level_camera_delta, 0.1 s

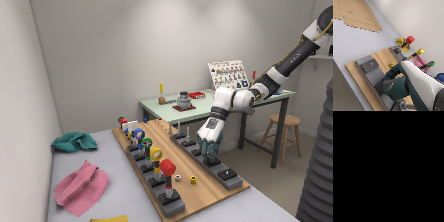R 151 395 601, 0 100 0, -66 0 -75, 14, tips 15 31 124, 24 59 125, 6 60 125, -10 42 57, -22 42 51. Base. Camera 459, -1 34 94, 100 4 0

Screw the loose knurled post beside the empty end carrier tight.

R501500501500552500486t501512496i499492497m500492496r499501499l500500500 B500500500
